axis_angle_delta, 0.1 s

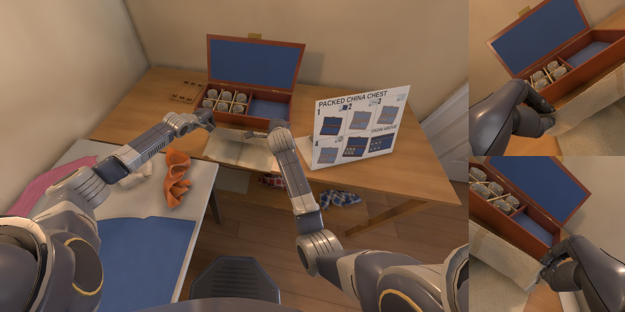R 625 -125 902, 29 -4 -95, 94 -14 30, 0, tips 17 49 121, 27 53 125, 7 50 124, -10 43 56, -22 41 51. L 675 135 892, 25 -21 -95, -93 23 -30, 0, tips 15 -41 124, 26 -47 125, 6 -45 125, -10 -43 56, -22 -42 51. Base. Head 3 55. Camera 107 5 1481, 58 3 -82, 5 -100 0

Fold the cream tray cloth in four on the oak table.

right position: -1.7 0.3 -0.8; rotation: 0.02 -1.00 0.00 1.0; gripper: 0.0; thumb: 0.2 1.8 -1.0; index: -0.6 -1.3 -0.6; middle: -0.1 -0.8 -0.5; ring: 0.0 -0.1 0.0; little: 0.0 0.0 0.0
left position: -1.5 0.2 -0.7; rotation: 0.02 -1.00 0.00 1.0; gripper: 0.0; thumb: 0.4 -2.8 -1.4; index: -0.8 1.4 -0.7; middle: -0.2 1.2 -0.8; ring: 0.0 0.0 0.0; little: 0.1 0.1 0.1
base: 0.0 0.0 0.0
